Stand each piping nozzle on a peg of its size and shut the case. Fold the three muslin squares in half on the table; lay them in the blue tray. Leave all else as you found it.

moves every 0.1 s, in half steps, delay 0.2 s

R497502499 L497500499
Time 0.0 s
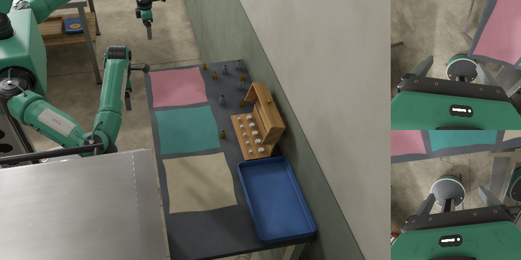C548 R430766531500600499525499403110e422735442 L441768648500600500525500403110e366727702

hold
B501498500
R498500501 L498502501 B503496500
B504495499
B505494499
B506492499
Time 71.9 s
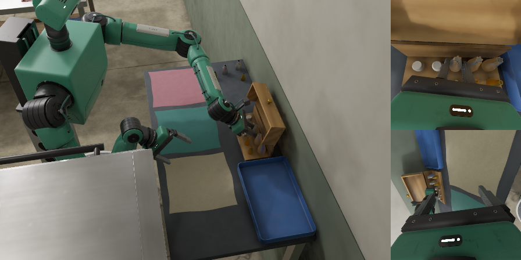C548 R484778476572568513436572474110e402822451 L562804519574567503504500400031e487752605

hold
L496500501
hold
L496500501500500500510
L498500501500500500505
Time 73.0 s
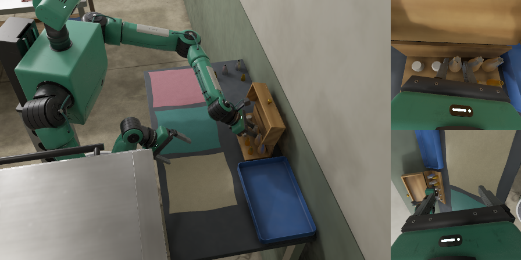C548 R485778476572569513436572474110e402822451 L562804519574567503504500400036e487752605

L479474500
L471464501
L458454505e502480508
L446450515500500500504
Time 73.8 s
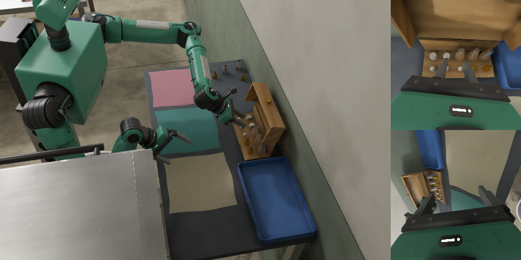C548 R484778476572568513436572474110e402822451 L543790528575566503504500400040e487746617

L461506594501498502500e481504578
L468508596501496502500e476506581
L470508598e470506583
L470508598500496500500e466504582
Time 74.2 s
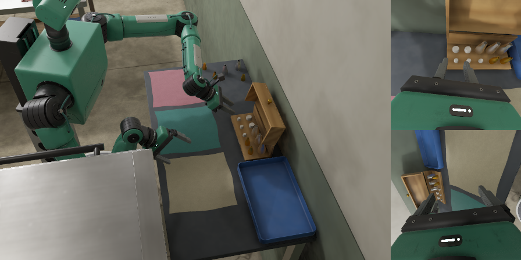C548 R485778476572568513436572474110e402822451 L535791549574567504505500400040e482746637

L470506596e461502582
L468508596501498502500e456502579
L470508596501498502500e452502574
L470506596500496500500e448498573
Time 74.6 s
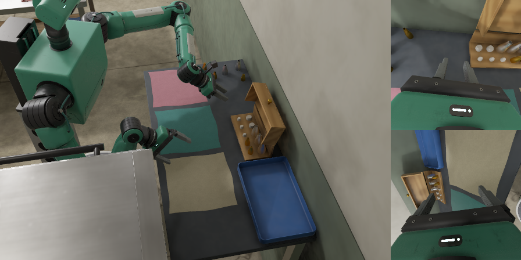C548 R484778476572569513436572474110e402822451 L529792570574567505507500400040e472745657

L469506594e444498568
L469506594500498500500e439496566
L470506596501498502500e435490565
L470508596501496502500
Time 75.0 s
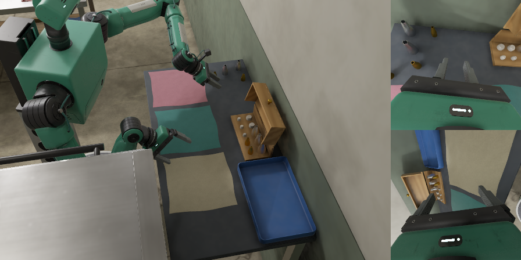C548 R485778476572569513436572474110e402822451 L524793589574567506508500400040e458744675

L472510591500496500500
L478516583
L493534557
L509550529
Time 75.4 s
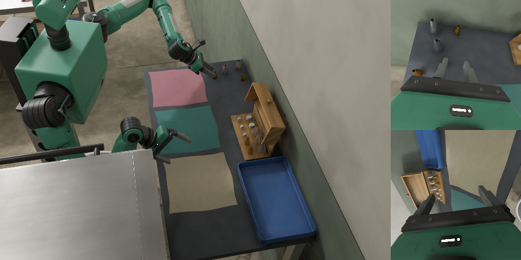C548 R484778476572568513436572474110e402822451 L518795609574567508510500401040e439741690

L516550510
L514540504
L506526500e526508483
L502516499
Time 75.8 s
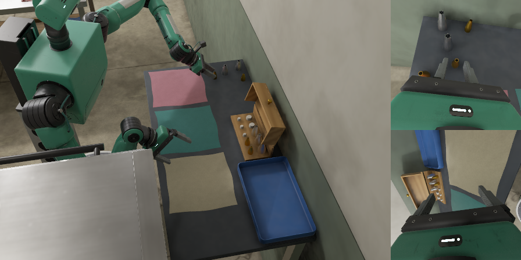C548 R485778476572569513436572474110e402822451 L522806613574567508511500401040e438744690

hold
hold
hold
L497500499
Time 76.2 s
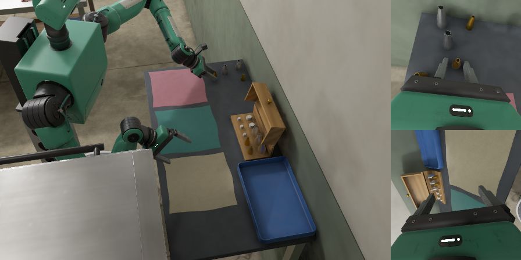C548 R485778476572569513436572474110e402822451 L522807613574567508510500401040e439744690

hold
L499500496
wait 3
L499500498500500500496
L501502496
L501502496500500500496
